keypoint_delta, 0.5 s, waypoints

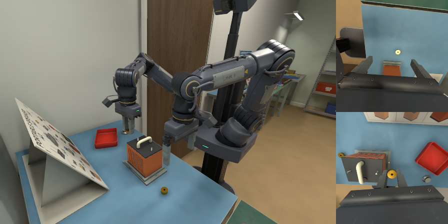R -150 349 590, 0 100 0, -80 0 60, 25. L 56 324 417, 0 100 0, -70 0 -71, 110. Base. Camera 499, 2 40 92, 100 -6 0

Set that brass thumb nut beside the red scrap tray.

R455578524486500493517500509 L398506591 B500500500
